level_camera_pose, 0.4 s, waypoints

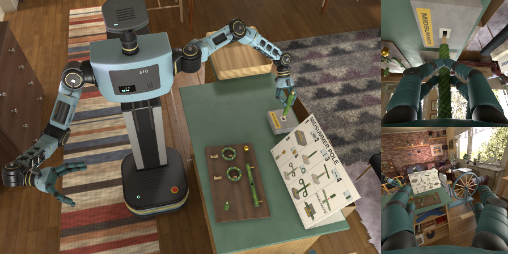R -404 1017 504, 99 7 -13, -14 11 -98, 112, tips 19 -66 131, 19 66 131, -19 66 131, -19 -66 131. L 476 1289 1085, 16 76 -63, 96 1 26, 0, tips 19 6 130, 19 -7 131, -19 -17 131, -19 17 131. Base. Camera 1444, -1 81 59, 100 1 0
R399754376599507487486511402112t500500500i500500500m500500500r500500500 L619822521516576437596501526000t500500500i500500500m500500500r500500500 B500500500

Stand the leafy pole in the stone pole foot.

L619825521519576438596499529000t500498499i500504498m500506498r500495498
